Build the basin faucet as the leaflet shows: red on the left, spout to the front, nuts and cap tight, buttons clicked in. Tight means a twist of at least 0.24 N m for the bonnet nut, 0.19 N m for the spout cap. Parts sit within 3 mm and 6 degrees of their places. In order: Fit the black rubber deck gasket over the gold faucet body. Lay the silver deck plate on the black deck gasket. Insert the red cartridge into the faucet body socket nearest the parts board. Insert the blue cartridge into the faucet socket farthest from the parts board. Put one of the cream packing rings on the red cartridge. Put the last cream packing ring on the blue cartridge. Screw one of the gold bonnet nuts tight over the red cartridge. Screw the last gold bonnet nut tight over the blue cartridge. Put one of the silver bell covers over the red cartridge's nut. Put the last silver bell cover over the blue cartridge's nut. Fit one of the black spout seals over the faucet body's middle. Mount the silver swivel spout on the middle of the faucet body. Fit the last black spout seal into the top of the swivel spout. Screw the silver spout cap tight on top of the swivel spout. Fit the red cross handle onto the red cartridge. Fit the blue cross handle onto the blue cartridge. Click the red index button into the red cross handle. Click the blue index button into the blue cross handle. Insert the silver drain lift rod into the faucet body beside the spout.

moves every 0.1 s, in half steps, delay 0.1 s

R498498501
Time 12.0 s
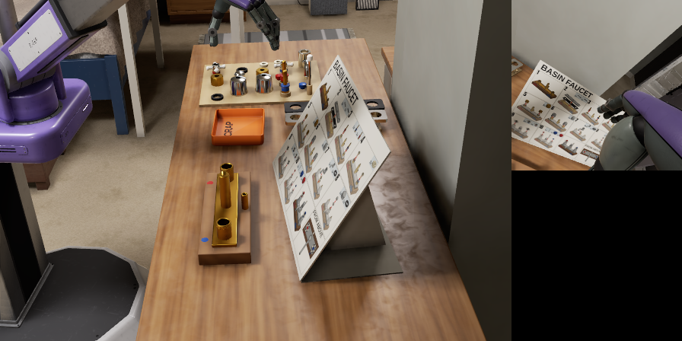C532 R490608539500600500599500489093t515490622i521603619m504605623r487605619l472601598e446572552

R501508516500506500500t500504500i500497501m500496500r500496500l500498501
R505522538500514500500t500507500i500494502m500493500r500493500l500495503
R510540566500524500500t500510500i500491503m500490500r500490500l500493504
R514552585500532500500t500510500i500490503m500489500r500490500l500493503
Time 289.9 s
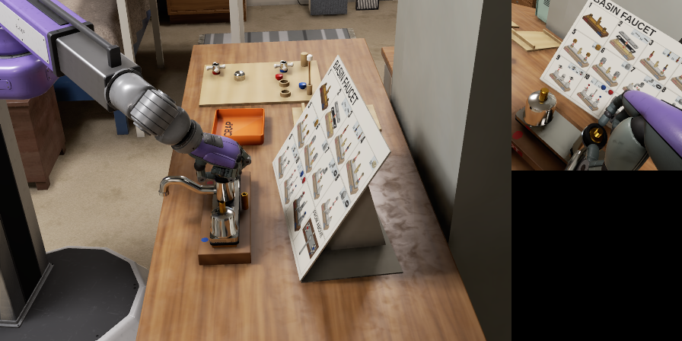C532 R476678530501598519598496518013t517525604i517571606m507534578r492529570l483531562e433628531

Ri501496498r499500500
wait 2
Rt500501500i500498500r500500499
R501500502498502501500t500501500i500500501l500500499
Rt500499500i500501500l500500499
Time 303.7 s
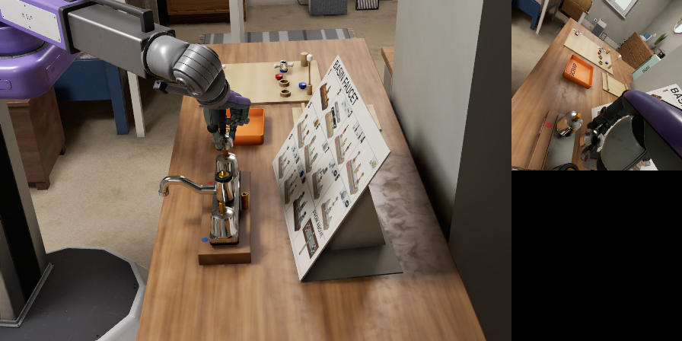C532 R477661538501600500535499594025t515525622i524565623m506566623r492528564l483531556e452611531

R495530460
R499528488
R500514500498498501500
hold
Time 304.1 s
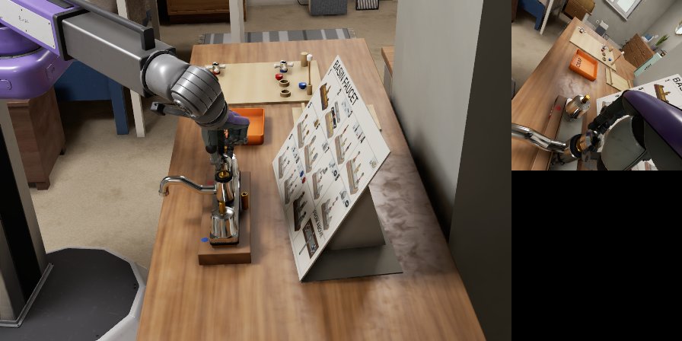C532 R476666531501600501534499594026t514525622i523564623m507566622r492528564l483531556e453615521

hold
R498498501
R498498501
hold
R499498502
hold
R497498503t503519494
hold
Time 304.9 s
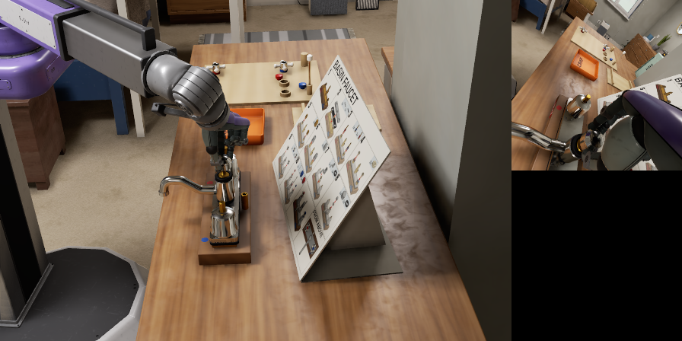C532 R476667531500600500533500594026t514525622i523564623m507566622r492528564l483531556e453616521

hold
hold
R501502502
R501506504501500502500
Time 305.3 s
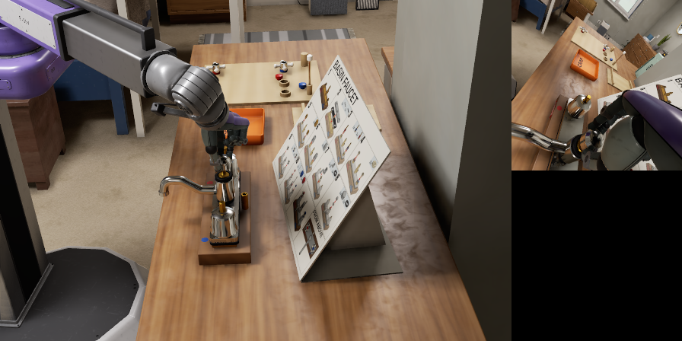C532 R476667531500600500533500594026t514525622i523564623m507566622r492528564l483531556e453616522

R499508502
R498510501
R498510501
R499510502
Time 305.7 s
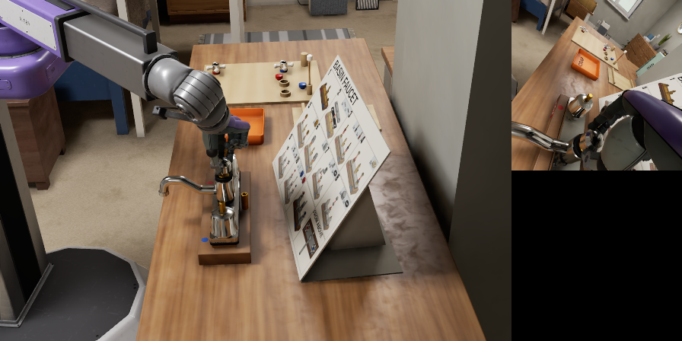C532 R476669531499600501533500594026t514525622i523564623m507566622r492528564l483531556e453617522

hold
R498500501
hold
hold
R499500502500526500500
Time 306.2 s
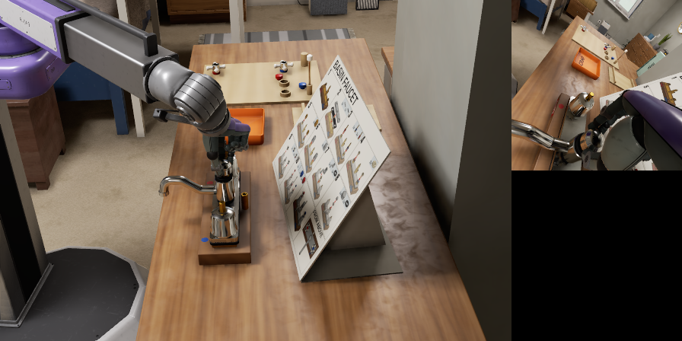C532 R476670531499600500533500594026t514525622i523564623m507566622r492528564l483531556e453619522

R499500502500556500500
R499500502500586500500t504519494m499492497
R501500502500604500500
R501500502499614498500
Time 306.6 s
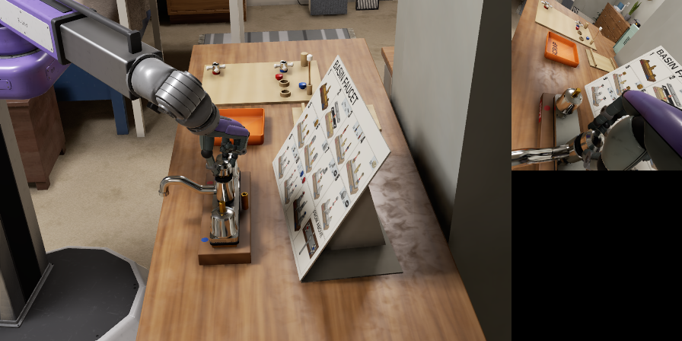C532 R476670531499600501569500573025t513525622i523564623m506566622r492528564l483531556e446619525

R501500502498616499500
R501500502498616499500
R500500500498616499500
R500500500499618498500
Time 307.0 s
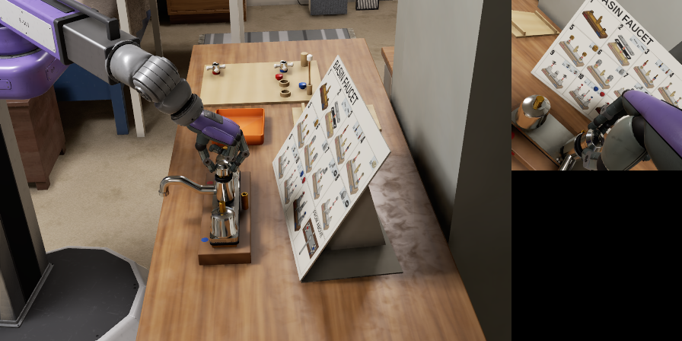C532 R477670531499600501600501501025t514525622i523565623m506566622r492528564l483531556e433618542

R500500500498616499500
R500500500498616499500
R500500500498616501500
R500500500498616501500
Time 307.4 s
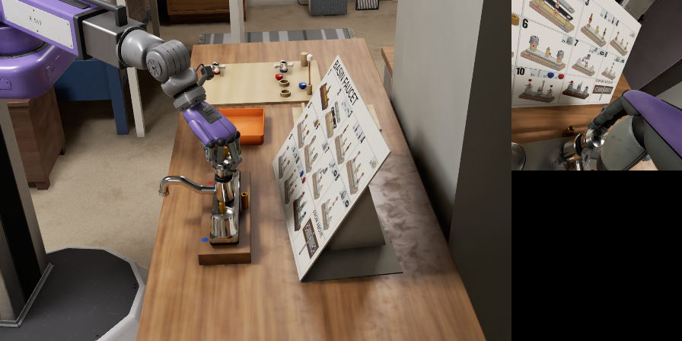C532 R477670531500600501570501429025t515526622i523565623m506567622r492528564l483531556e434618561

R500500500498616501500
R499500498498616501500
R499500498499618502500
R499500498499618502500
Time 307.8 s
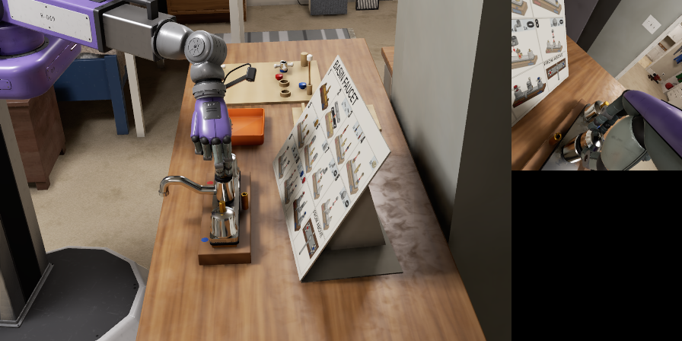C532 R477670530502600501498501400025t515525622i523565623m506566622r492528564l483531556e449618571

R498500499499618502500
R498500499501618502500
R498500501501614502500
R498500501501598502500
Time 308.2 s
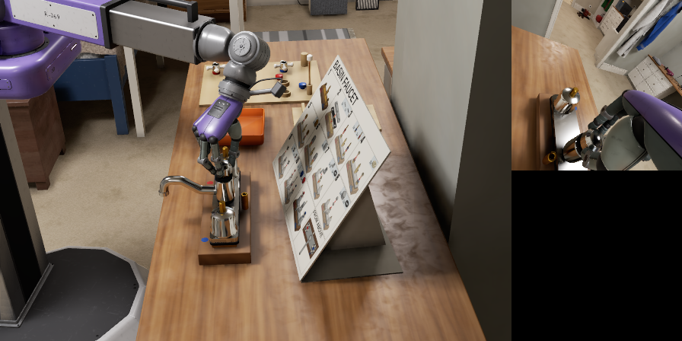C532 R476670530502600499426501433025t515525622i523565623m506566622r492528564l483531556e469619566

R498498501503578503500
R498498501502546501500
Rt502518495i499489497
hold
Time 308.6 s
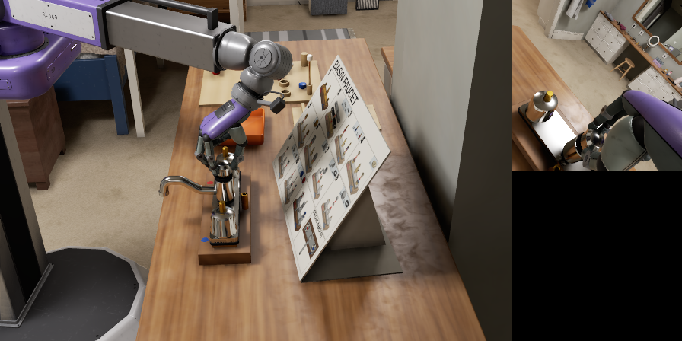C532 R476670530500600499404500472025t515525622i523565623m506566622r492528564l483531556e480619555

hold
R500500500500502500500t501509498i499495499m500496499r500500499
Rt500501500i499500500m500501500r499500500
Rt500499500i500501500r499500500
R498500501502494499500r500500499
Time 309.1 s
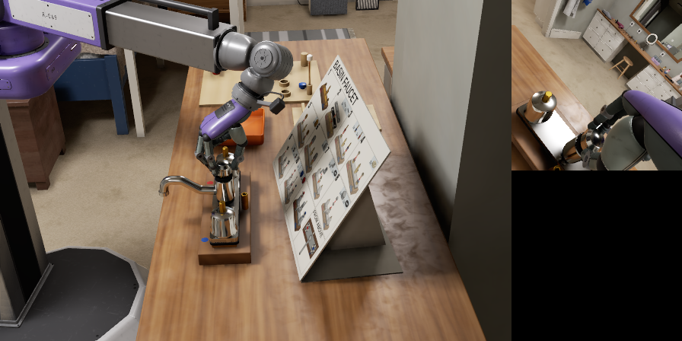C532 R476670530500600499404500474027t515524622i524565623m506567623r492528564l483531556e480619555

R501498502500472500500t500499500i500501500m500501500r501500500
R501496504500444500500
R501496504500418500500t500495500i499505500m500505500l500500501
R499496502500398500500i499509500m500507500r499501506l500500502
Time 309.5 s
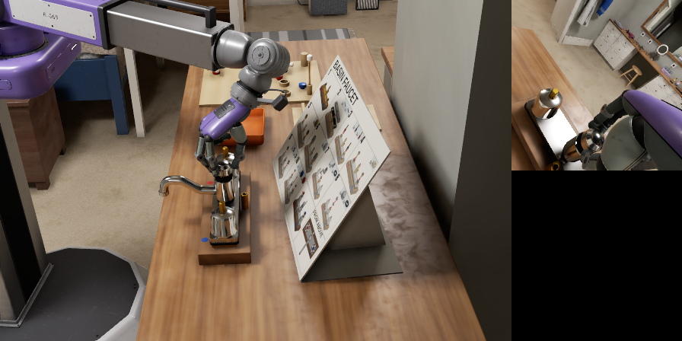C532 R477670530500600500410500456031t515523622i524568623m506569623r493528564l483531557e478619559

R499498502500386500500t500497500i500509500l500500505
R497498503498384499500i500504500m500502500r499503507l499500507
R498498501498386499500r499502508l500500510
R498496501499386498500i500498500l500501508
